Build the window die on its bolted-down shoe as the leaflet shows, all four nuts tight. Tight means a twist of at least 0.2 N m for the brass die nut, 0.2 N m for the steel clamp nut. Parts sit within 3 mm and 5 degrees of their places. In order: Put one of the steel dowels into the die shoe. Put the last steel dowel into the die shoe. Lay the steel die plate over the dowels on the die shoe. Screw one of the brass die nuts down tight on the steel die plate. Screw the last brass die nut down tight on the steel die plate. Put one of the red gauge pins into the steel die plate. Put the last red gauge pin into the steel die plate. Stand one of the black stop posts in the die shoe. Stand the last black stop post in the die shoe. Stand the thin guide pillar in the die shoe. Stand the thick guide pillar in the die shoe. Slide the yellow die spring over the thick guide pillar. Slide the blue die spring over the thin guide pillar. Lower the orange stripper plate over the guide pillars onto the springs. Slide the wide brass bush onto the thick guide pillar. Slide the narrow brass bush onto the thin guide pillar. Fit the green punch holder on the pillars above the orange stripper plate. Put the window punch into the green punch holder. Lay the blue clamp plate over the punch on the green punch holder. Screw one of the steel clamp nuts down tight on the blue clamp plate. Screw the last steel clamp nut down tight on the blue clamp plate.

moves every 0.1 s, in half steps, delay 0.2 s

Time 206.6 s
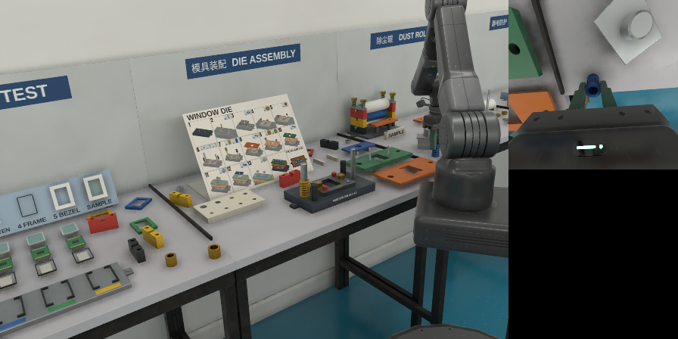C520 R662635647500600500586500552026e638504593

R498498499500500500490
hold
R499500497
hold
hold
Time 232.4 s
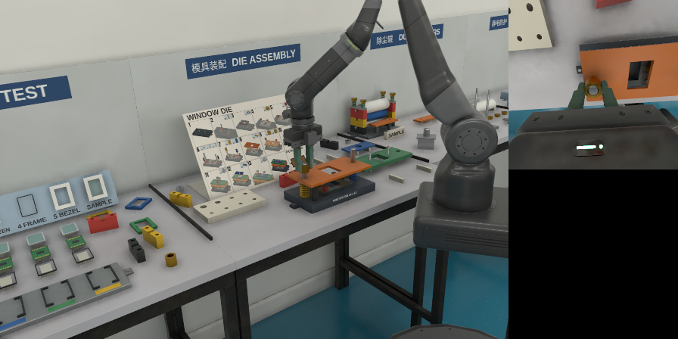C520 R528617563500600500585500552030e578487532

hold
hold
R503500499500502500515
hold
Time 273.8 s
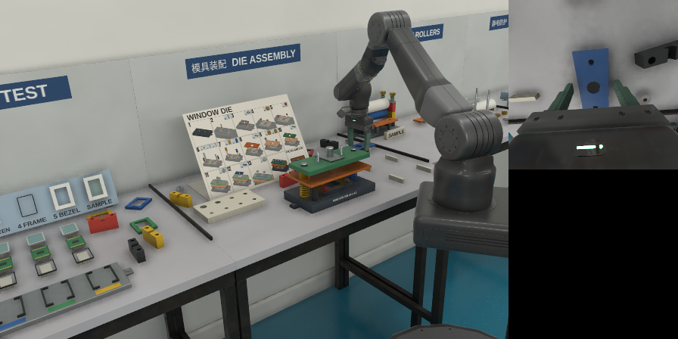C520 R596639674500600500448500586077e600520603

R501498496500500500460
R501498496500500500490
R501498498500500500490
R501498498500500500490
hold
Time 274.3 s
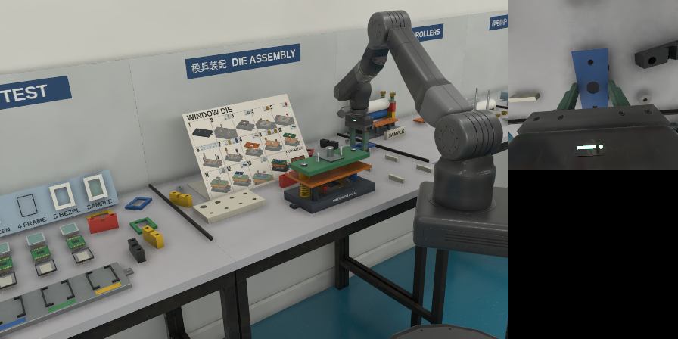C520 R596639674500600500448500586056e600520603

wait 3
R491460478
R482426455
R472418435
R466436422
R460448416
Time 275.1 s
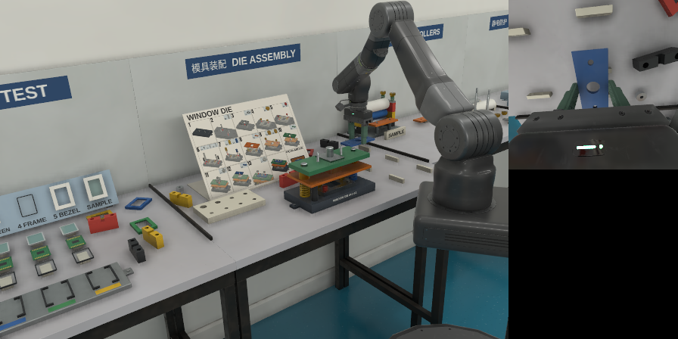C520 R592627666500600500448500586056e600510594

R459454413
R459458411
R460460409
R458462409
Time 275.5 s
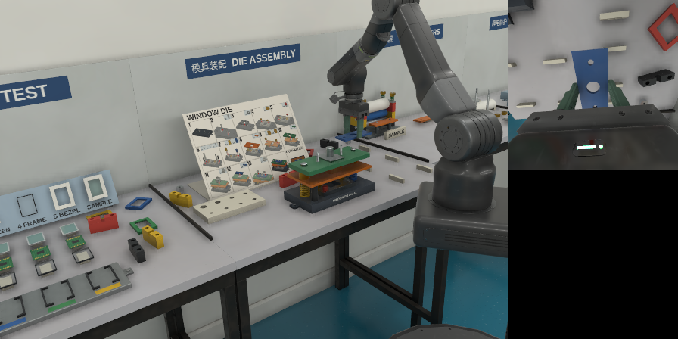C520 R583617647500600500448500586056e598497579

R458464409
R458464409
R460462409
R460462409
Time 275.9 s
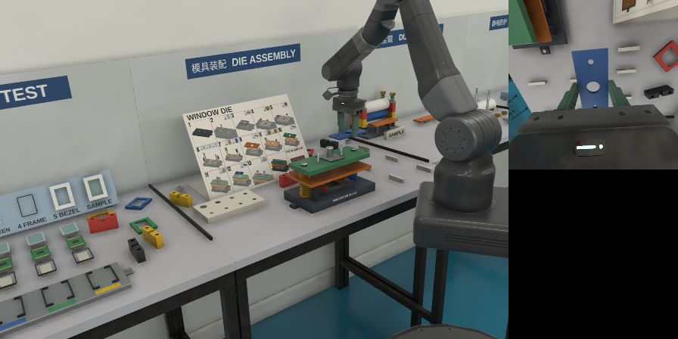C520 R573609627500600500448500586056e597488563

R458464409
R458464409
R459466411
R461468414
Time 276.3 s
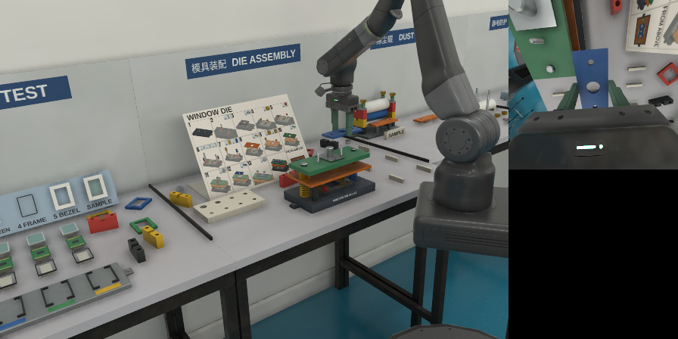C520 R564602607501600500448500586056e599481547

R462472416
R463478419
R464488423
R467502431
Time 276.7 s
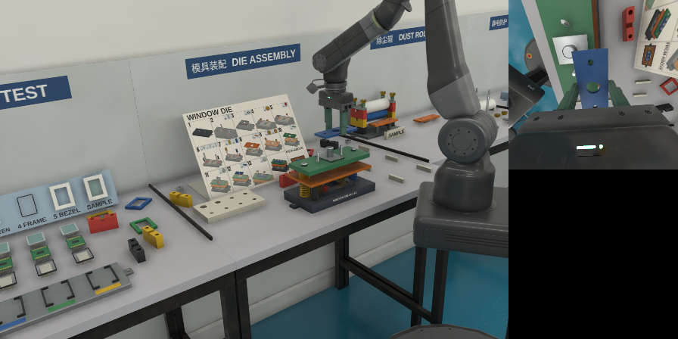C520 R556596589501600500448500586056e603478535

R472514441
R483522464
R493524485
R499516496
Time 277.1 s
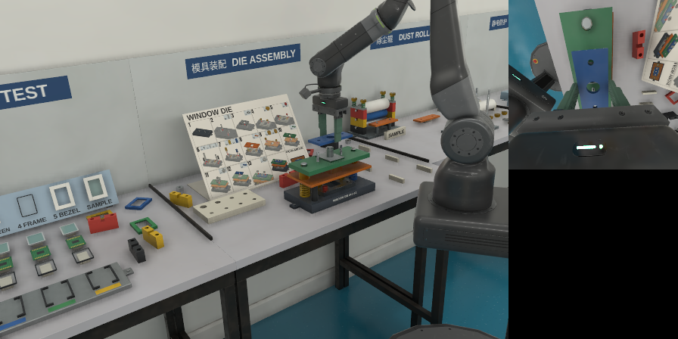C520 R550598577501600500448500586056e601478532

hold
hold
hold
hold
hold
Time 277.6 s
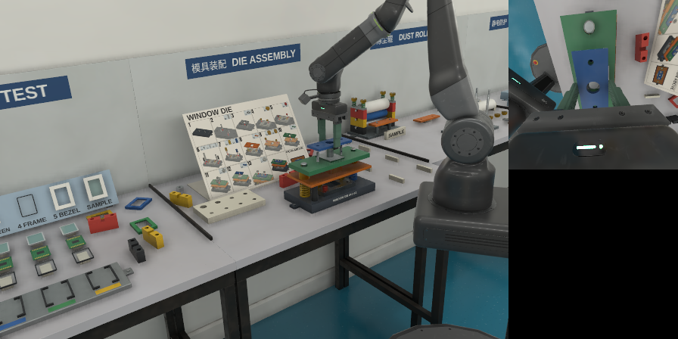C520 R550601576500600500448500586056e600478532

R500500500
hold
R502498501
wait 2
R501508498
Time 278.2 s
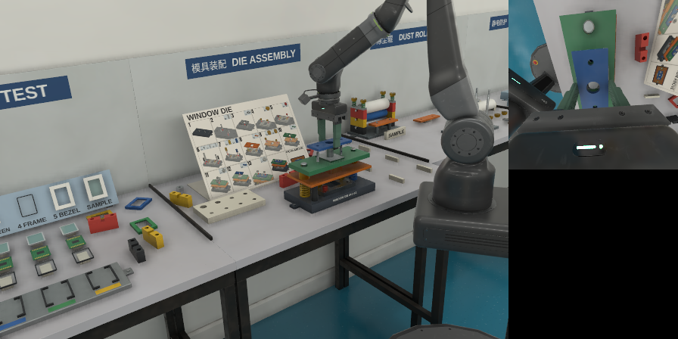C520 R550601577500600500448500586056e600478532

R501518498
R500528500
R502534501
R503532499
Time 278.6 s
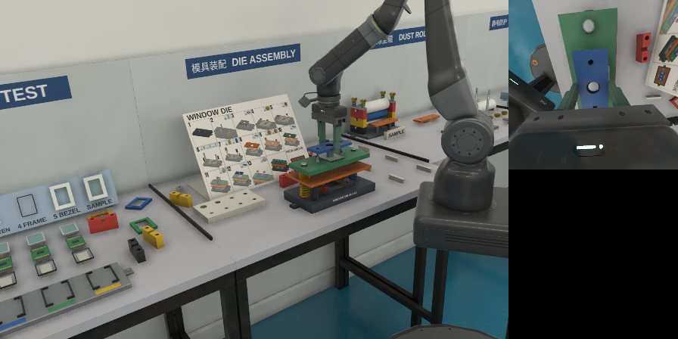C520 R550605577500600500448500586056e597479534

R501522498
R501510498
hold
hold
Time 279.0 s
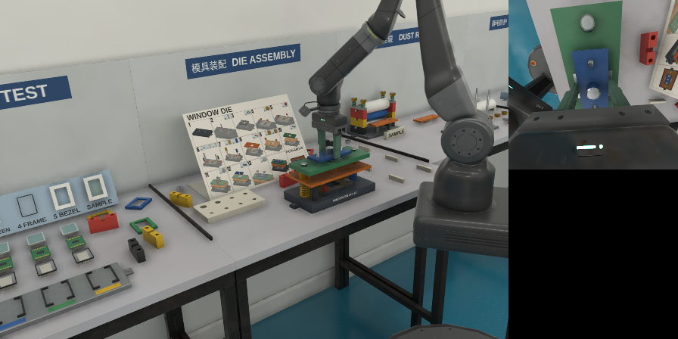C520 R550610577500600500448500586056e593481536

R503500499500500500513
hold
hold
R500500500
hold
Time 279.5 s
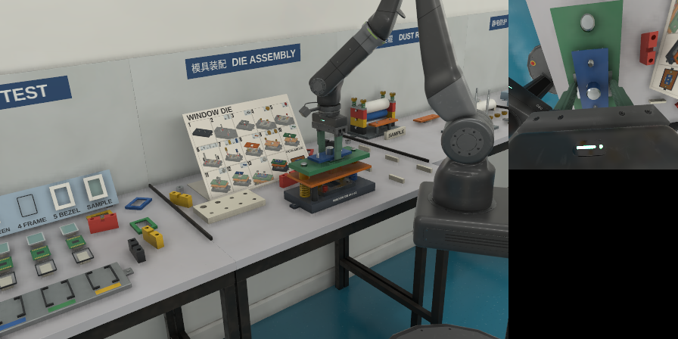C520 R550610576500600500448500586069e593481536

hold
hold
R503454503
R505412510500500500497
R516414538500504500500
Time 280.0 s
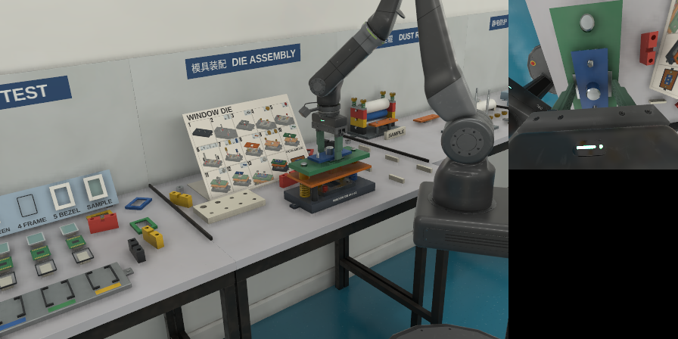C520 R550609577501600500448501586069e596480534

R525444568500508500496
R530484589500512500500
R533514599500512500500
R534528601500512500500
